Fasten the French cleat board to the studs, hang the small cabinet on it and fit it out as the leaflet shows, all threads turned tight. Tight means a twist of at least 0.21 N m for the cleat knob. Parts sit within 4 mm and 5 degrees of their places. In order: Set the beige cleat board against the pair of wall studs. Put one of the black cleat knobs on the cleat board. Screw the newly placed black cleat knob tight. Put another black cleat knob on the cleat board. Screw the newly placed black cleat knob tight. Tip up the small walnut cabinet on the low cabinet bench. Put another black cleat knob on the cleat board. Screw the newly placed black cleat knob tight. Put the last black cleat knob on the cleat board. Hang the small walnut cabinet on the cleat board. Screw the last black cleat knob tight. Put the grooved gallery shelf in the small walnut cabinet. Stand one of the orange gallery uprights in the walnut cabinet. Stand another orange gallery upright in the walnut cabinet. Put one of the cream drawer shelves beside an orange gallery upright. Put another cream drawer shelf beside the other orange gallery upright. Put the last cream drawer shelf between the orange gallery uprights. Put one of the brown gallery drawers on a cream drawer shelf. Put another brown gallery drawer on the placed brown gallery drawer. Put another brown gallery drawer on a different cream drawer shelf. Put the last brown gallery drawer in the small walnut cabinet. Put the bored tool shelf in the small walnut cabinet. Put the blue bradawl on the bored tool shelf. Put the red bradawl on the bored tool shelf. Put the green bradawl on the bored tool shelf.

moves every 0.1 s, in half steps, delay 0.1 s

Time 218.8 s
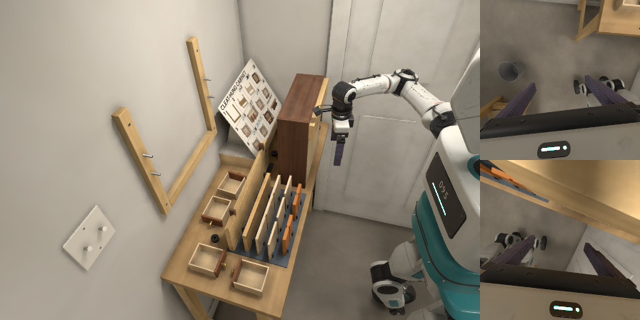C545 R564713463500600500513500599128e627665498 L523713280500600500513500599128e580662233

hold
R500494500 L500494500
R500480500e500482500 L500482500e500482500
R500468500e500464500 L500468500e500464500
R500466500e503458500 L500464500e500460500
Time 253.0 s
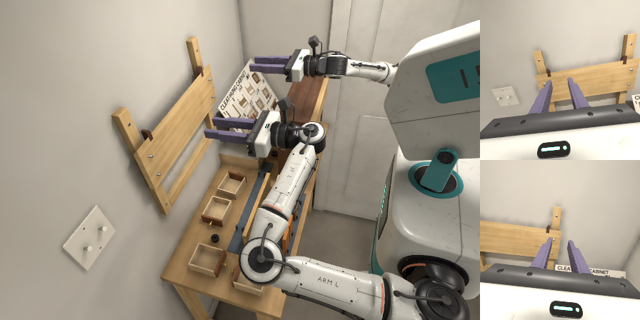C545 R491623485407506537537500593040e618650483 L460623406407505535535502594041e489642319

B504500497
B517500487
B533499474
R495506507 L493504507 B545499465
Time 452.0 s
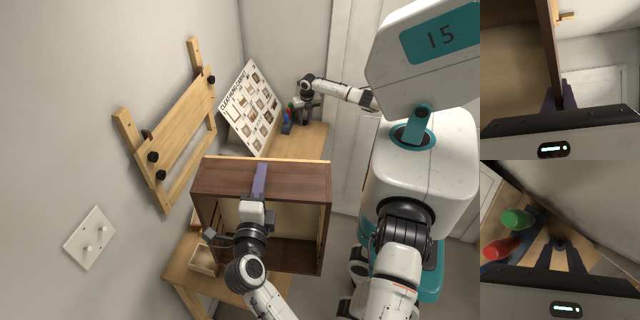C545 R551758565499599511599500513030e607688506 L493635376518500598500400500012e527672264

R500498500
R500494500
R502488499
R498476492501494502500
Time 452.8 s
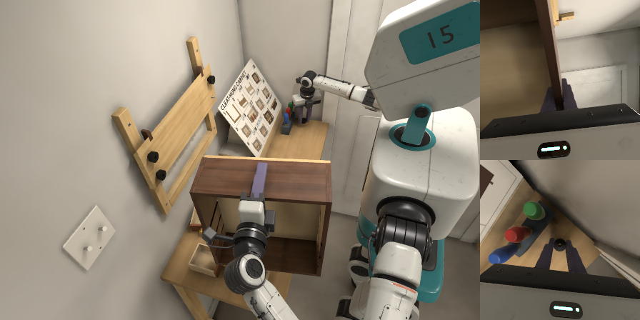C545 R548751561495599513597502523029e612687507 L493635376518500598500400500012e527672264

R451444427509454515500
R444444424512456516500
R439442427515458517500
R434442430517460520500
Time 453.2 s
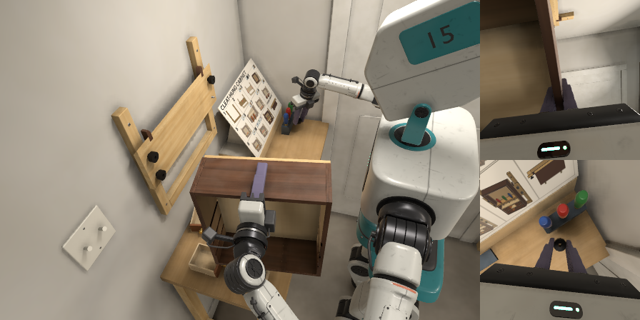C545 R538739546481597517585507553029e620687507 L493635376518500598500400500012e527672264

R429444433518464522500
R425444438521464523500
R421442443524464525500e491502501
R418442447528464523500
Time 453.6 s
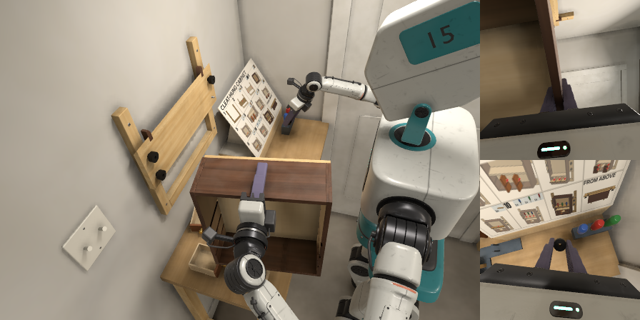C545 R523727531461589523565509576029e621687507 L493635376518500598500400500012e527672264

R419440451532462522500
R421440454536458520500
R424442460541458517500
R432446464543458513500
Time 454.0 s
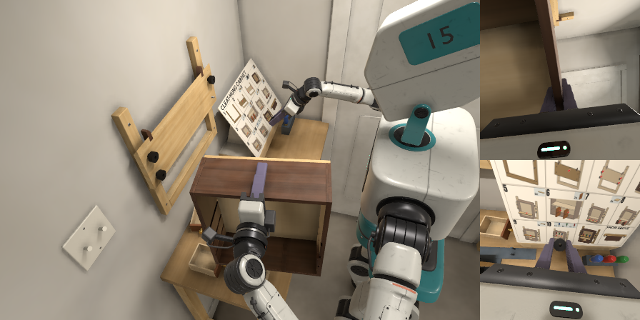C545 R505714520440575528540497592029e616688506 L493635376518500598500400500012e527672264

R439448469546460510500
R446450472548462506500
R450452476551462504500
R456454478552464501500
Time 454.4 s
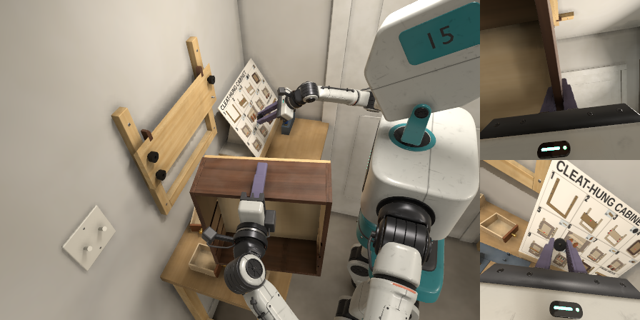C545 R491702513426560532512466593029e610688507 L493635376518500598500400500012e527672264

R459456478552466501500
R461458479553468498500
R467460480555470497500
R470460481555472495500
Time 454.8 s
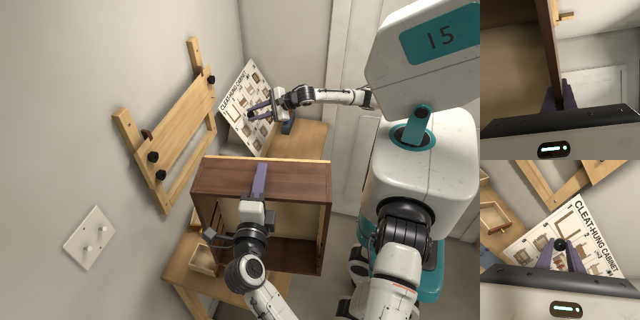C545 R482694509419549532492436576029e605686507 L493635376518500598500400500012e527672264

R471460480555472495500
R472460482555474495500
R473460483557476494500
R475462482559478492500
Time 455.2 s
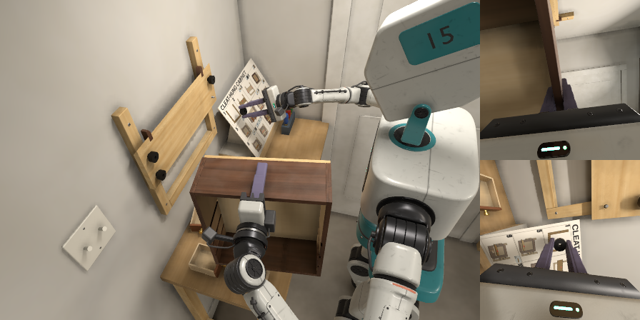C545 R474685504413537533475410534029e600682508 L493635376518500598500400500012e527672264

R477462481559478492500
R480464482558480491500
R481464484558482491500
R481464484559484490500
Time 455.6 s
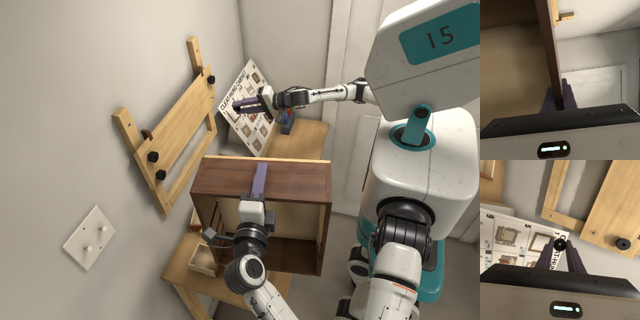C545 R469677500410528533466407488029e595677509 L493635376518500598500400500012e527672264

R481464484559484490500
R482464483559484490500
R485464483559486490500
R485464483561488489500
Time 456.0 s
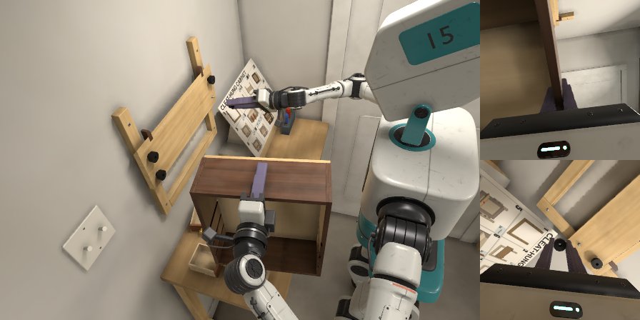C545 R464669497408520533464425444029e591672510 L493635376518500598500400500012e527672264

R483466484561490489500
R483468487557490489500
R483470487550492490500
R483476492538494493500
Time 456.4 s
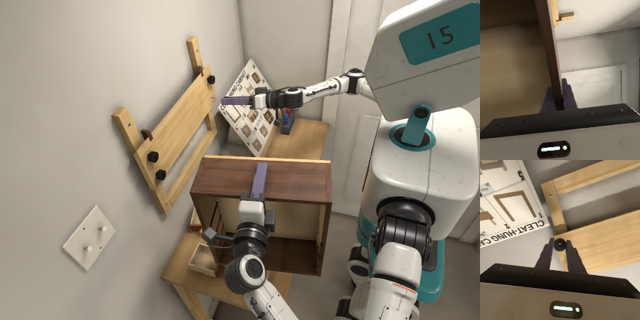C545 R460662493407513533464461415029e587666510 L493635376518500598500400500012e527672264

R483484499526496496500
R485492502515496498500
R489496502
hold
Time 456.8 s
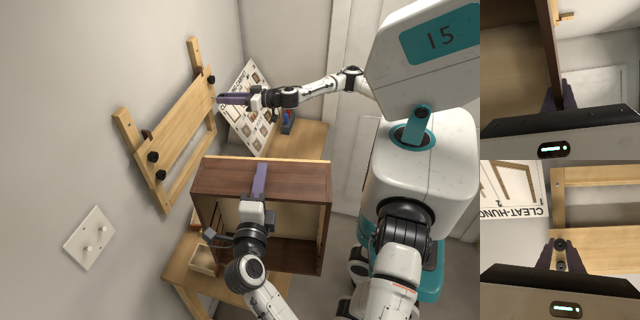C545 R456659493406510532466482408029e584663509 L493635376518500598500400500012e527672264

hold
hold
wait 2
Re499478503
Re501458506
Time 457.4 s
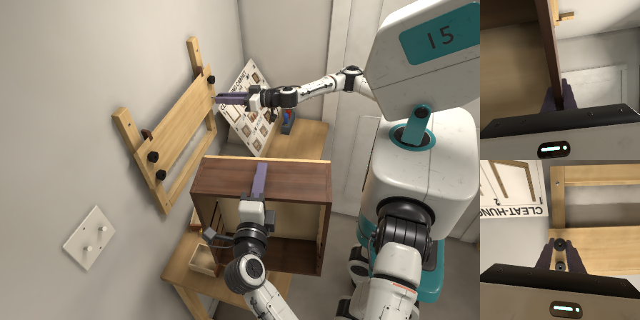C545 R455658493406510532467482407029e583663509 L493635376518500598500400500012e527672264

Re500454504
Re499450503
Re497446499
Re496448498
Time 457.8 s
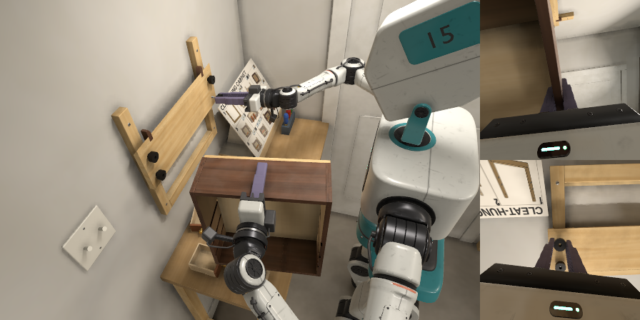C545 R455658493406510532467482407029e583653510 L493635376518500598500400500012e527672264

Re498436497
Re496414493
Re498438492
hold
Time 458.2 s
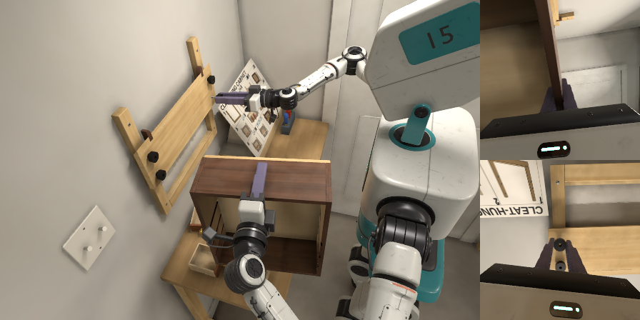C545 R455658493406509532467482407029e583642510 L493635376518500598500400500012e527673264

hold
hold
hold
R498498504
